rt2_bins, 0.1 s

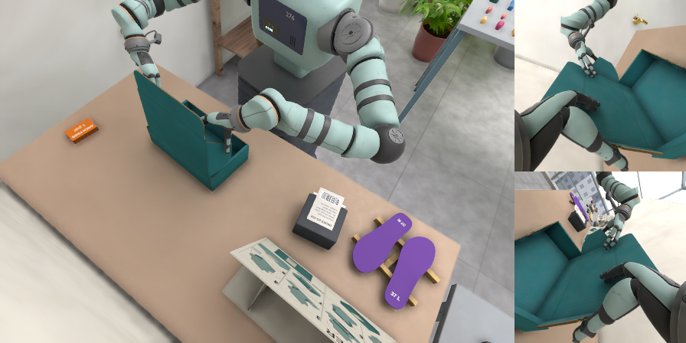R 522 -115 1014, 36 15 -92, 14 97 21, 81, tips 11 -12 103, 18 88 105, 4 88 106. L 506 126 1014, 38 -9 -92, -27 94 -20, 81, tips 12 12 103, 18 -89 104, 4 -88 105. Base. Camera 785 511 1645, -41 -32 -86, -69 72 6

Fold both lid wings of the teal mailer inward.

0 126 133 128 131 127 120 0 128 128 128 128 128 128 128 128 128 127 123 129 125 128 136 0 128 128 128 128 128 128 128 127 128 128 128 128
